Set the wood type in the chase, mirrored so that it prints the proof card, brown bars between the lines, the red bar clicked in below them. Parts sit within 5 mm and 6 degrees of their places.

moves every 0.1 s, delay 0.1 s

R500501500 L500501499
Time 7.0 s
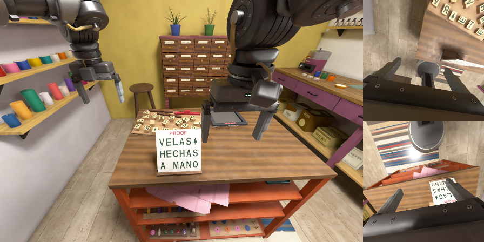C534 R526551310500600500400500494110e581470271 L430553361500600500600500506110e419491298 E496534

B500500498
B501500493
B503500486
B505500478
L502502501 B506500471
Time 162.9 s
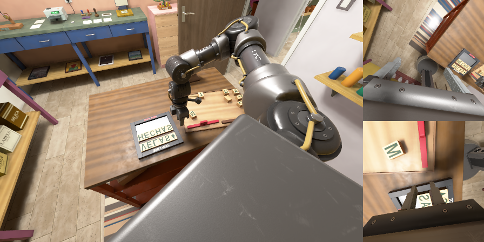C552 R501641361500600500535500406024e552549379 L360547295500600501573500568110e392487244 E457553

R552502510500503500500
R552502510500503500500
R552502510500503499500
R553502510500503499500
R553502510500503499500
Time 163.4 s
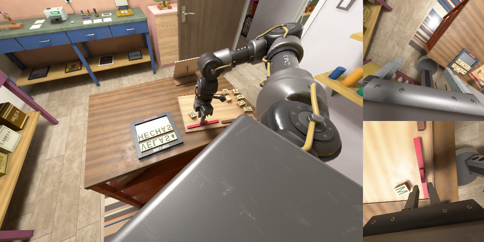C552 R529641366500600500530500404024e582551369 L360547295500600501573500568110e392487244 E457553

R553502510500503500500
R552502509500503500500
R552502509500503500500
R552504510500503499500
R552506510500503499500
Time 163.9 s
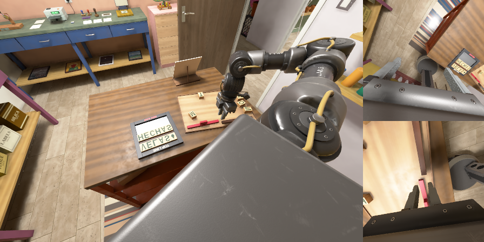C552 R556642370500600500524500403024e607554351 L360547295500600501573500568110e392487244 E457553

R551507510500503499500e537501458
R550506509500503500500e532493461
R544505508500503500500e525490467
R535504508e520491472
R522504505500501499500
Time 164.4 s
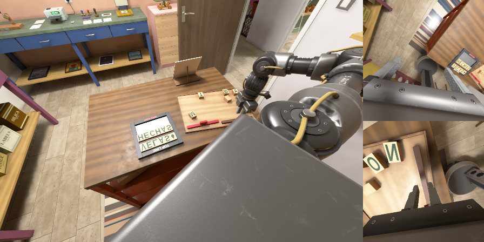C552 R580644374499600500520500402024e618552337 L360547295500600501573500568110e392487244 E457553

R512503503500501499500
hold
hold
hold
hold
hold
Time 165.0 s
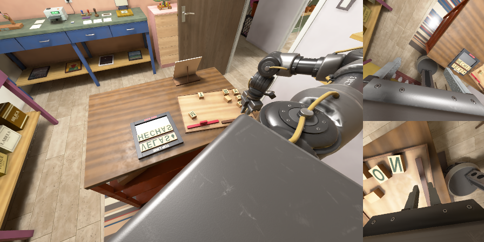C552 R584644374500600500519500402024e619552336 L360547295500600501573500568110e392487244 E457553

hold
R499506501
R499511501
R500518500
R500524500
R500522500
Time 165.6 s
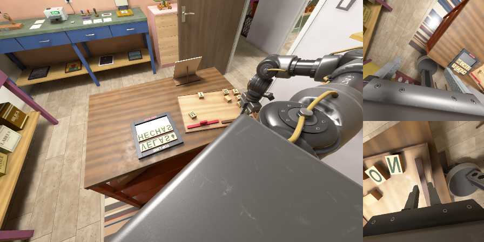C552 R584649374500600500519500402024e617552338 L360547295500600501573500568110e392487244 E457553

R499515501500500500486
R499507501
hold
hold
hold
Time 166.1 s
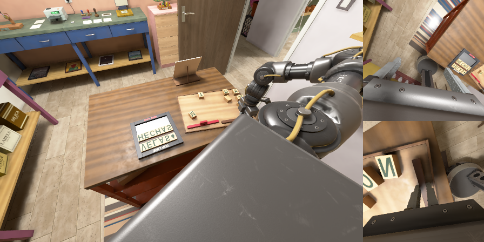C552 R584654374500600500519500402016e616553339 L360547295500600501573500568110e392487244 E457553

R500501501500500500493
R499500501
R499497501
R499492501
R499481501
R498472501
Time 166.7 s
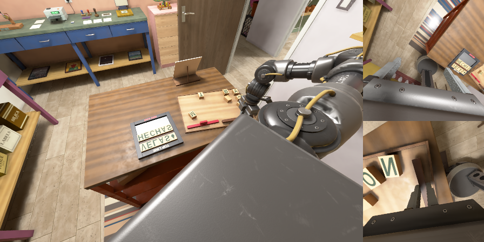C552 R584648374500600500519500402016e618552338 L360547295500600501573500568110e392487244 E457553

R494470500
R488473499e506490489
R476484499500499500500
R464494498499498500500
R454500497499498500500
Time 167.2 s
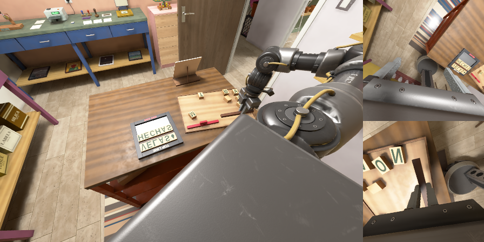C552 R575639374500600500520500402016e616550340 L360548295500600501573500568110e392487244 E457553

R449501497500497500500
R447501496500497500500
R446501495500497500500
R445502495500498500500
R446502496499498500500
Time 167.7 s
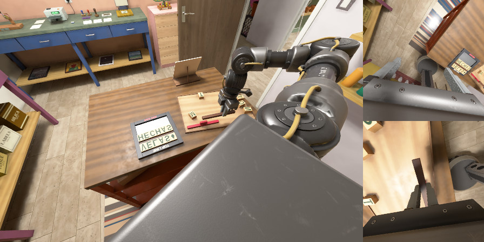C552 R548639371500600501525501403016e600554357 L360548295500600501573500568110e392487244 E457553

R446502496499497500500
R446501496500497500500e462502525
R446501496500497500500e459494524
R445501496500497501500e455486523
R446502495e452482519 Le499493486
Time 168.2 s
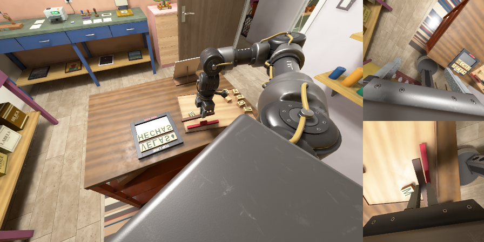C552 R520638368500600500530500404016e574554373 L360547295500600501573500568110e392487244 E457553

R446503495500498500500e448480516
R446505496500497500500e446483512
R446507497500497500500e450490509
R446509496500497500500e449497505
R447511496500497500500
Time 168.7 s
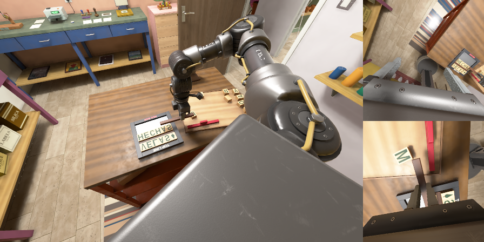C552 R492640366500600500534500406016e543548380 L360547295500600501573500568110e392487244 E457553

R447513496500497501500
R448513496500498501500
R454511496500498500500
R463509497500498500500
R476506499
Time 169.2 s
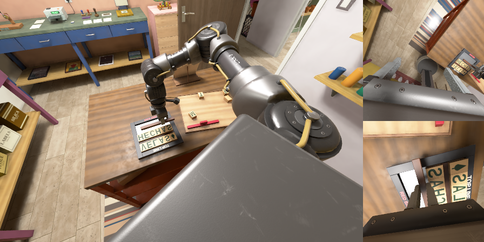C552 R468646363500600500538500407016e519553378 L360548295500600501573500568110e392487244 E457553

R487503500
R494502501
hold
hold
hold
hold
